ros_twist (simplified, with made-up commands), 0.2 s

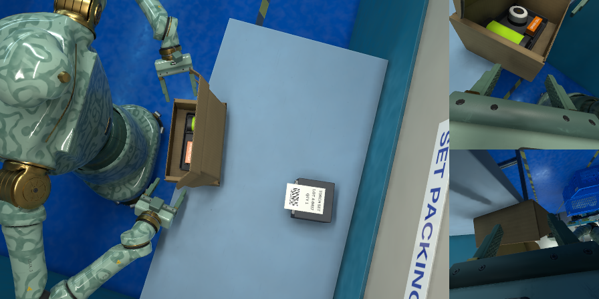R 410 -154 51, 16 81 -56, -98 18 -2, 79. L 374 143 51, 35 -75 -56, -91 -42 0, 79. Base. Camera 608 -219 1241, -5 18 -98, 98 21 -1

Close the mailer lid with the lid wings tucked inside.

right_twist: {linear: {x: 0.017, y: 0.062, z: 0.001}, angular: {x: -0.01, y: 0.05, z: 0.00}}
right_gripper: {position: 0.079}
left_twist: {linear: {x: 0.027, y: -0.060, z: 0.001}, angular: {x: 0.00, y: 0.00, z: 0.00}}
left_gripper: {position: 0.079}
cmd_vel: {linear: {x: 0.000, y: 0.000}, angular: {z: 0.00}}
